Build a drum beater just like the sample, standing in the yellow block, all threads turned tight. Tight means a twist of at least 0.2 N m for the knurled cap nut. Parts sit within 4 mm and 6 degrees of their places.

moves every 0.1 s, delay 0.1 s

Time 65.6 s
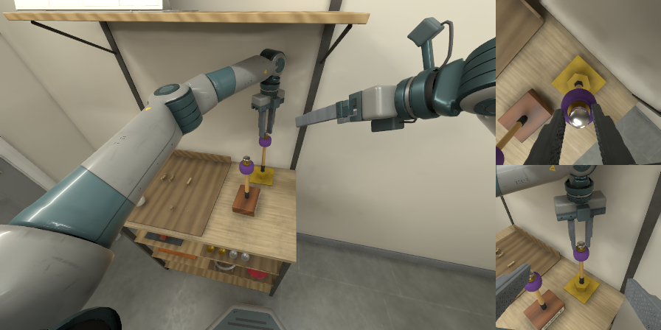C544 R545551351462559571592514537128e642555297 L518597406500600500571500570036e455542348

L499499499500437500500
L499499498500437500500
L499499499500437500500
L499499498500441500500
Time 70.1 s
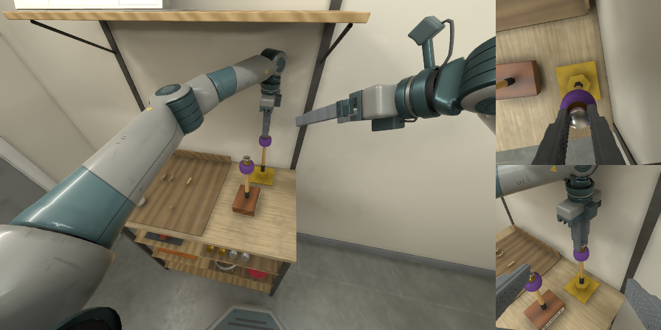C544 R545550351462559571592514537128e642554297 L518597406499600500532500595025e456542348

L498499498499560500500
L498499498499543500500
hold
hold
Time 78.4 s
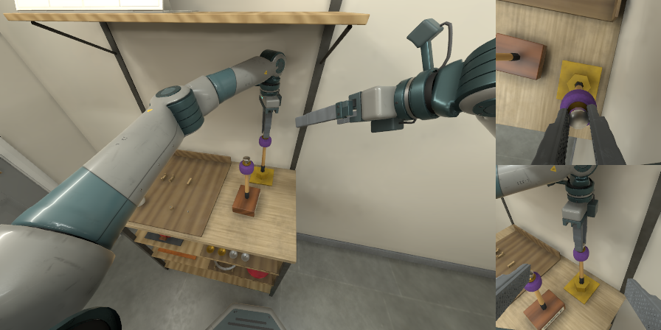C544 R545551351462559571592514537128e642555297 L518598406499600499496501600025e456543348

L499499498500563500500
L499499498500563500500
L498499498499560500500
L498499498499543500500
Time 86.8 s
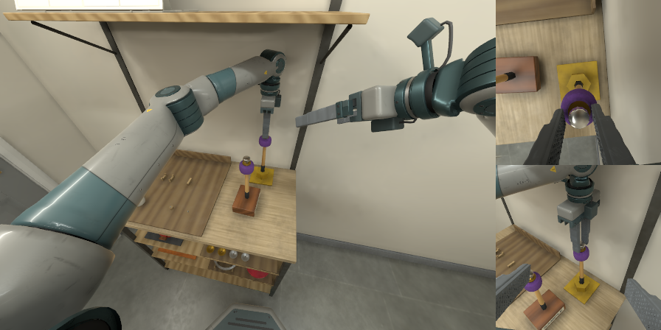C544 R545551351462559571592514537128e642555297 L518598406500600500507500600036e456543348

L498499499500458500500
L499499499500477500500
hold
hold
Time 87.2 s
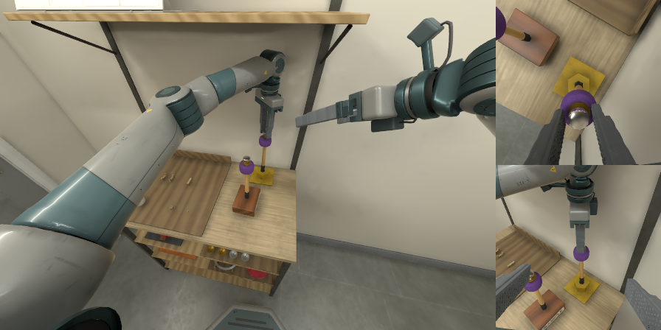C544 R545551351462559571592514537128e642555297 L518598406500600500455500589036e456543348

hold
hold
L498499498500521500464
L498499498500541500500
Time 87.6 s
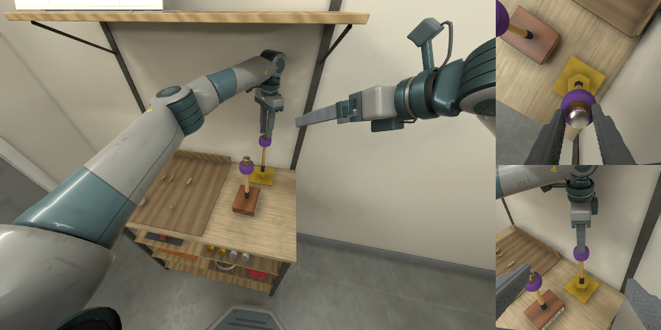C544 R545551351462559571592514537128e642555297 L518598406500600500454500589036e456543348

L498499498500556500500
L498499498500561500500
L498499498500562500500
L499499498500563500500
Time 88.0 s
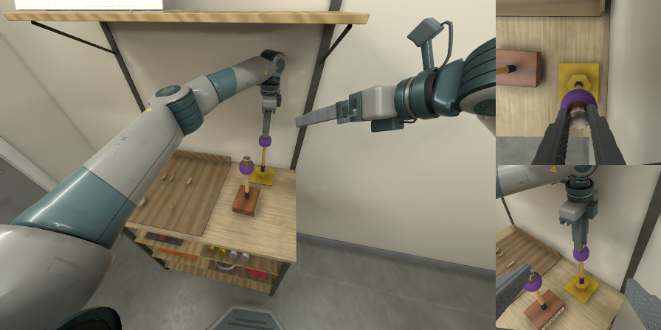C544 R545551351462559571592514537128e642555297 L518598406499600500514500599025e456543348

L499499498500563500500
L499499498499560500500
L499499498499543500500
hold
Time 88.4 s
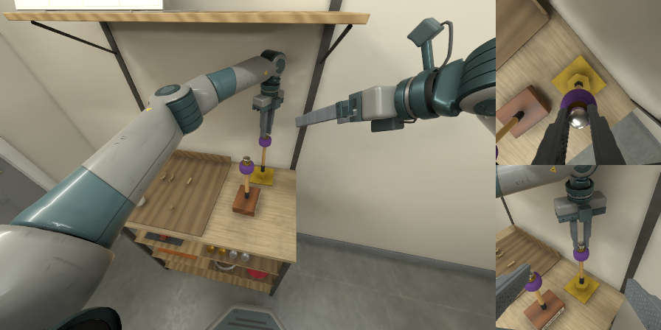C544 R545551351462559571592514537128e642555297 L518598406499600500575500566025e456542348

hold
L498499498500502500500
hold
hold
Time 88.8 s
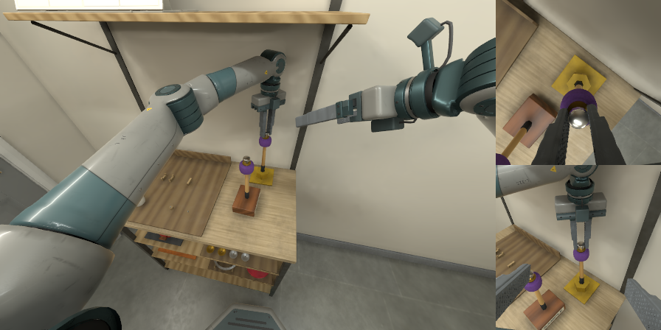C544 R545551351462559571592514537128e642555297 L518598406500600500583500556025e456542348

hold
L498499498500480500511
L498499498500459500500
L498499498500444500500
L499499498500439500500
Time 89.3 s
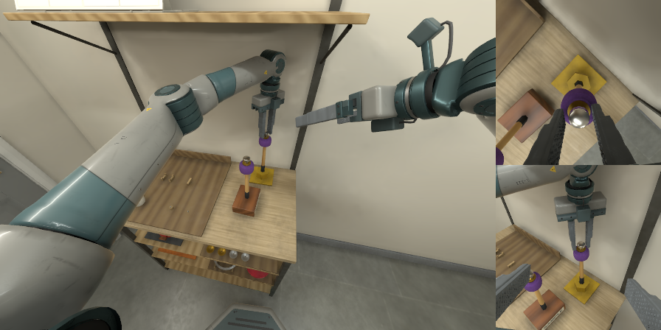C544 R545551351462559571592514537128e642555297 L518598406500600500571500570036e455542348

L499499499500438500500e507505499
L499499499500437500500
L499499498500437500500
L498498498500440500500
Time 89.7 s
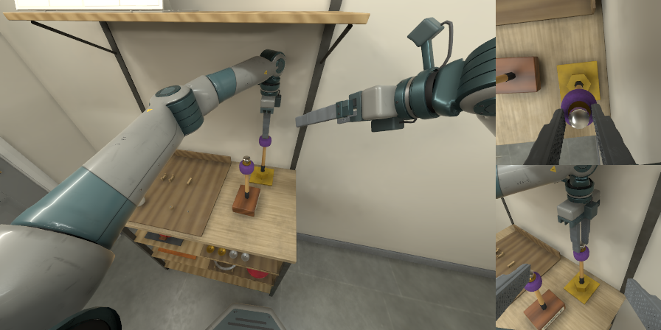C544 R545551351462559571592514537128e642555297 L518598406500600500507500600036e456543348

L498498498500458501500
L498499499500477500500
hold
hold
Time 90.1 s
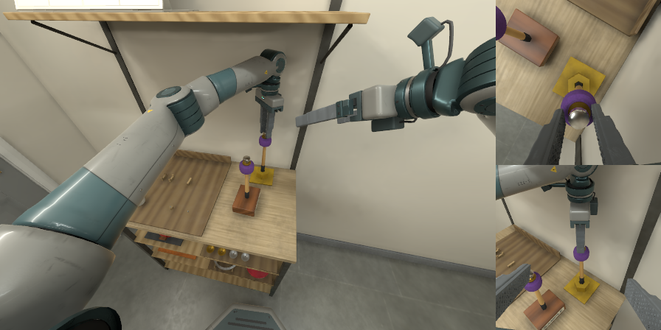C544 R545550351462559571592514537128e642555297 L518597406499600499455500589036e456543348

L498499498
hold
hold
hold
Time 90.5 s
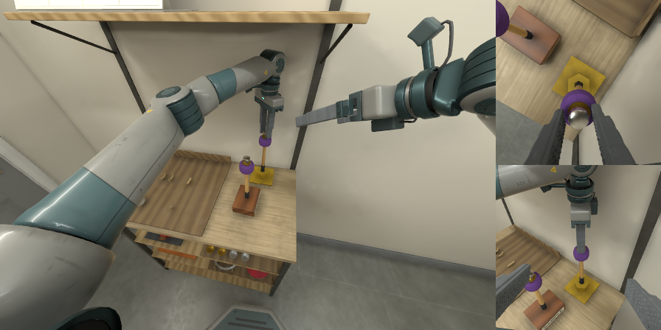C544 R545550351462559571592514537128e642555297 L518597406500600499453500588036e456544348

L499499498500521500464
L499499499500541500500
L499499499500556500500
L499499499500561500500
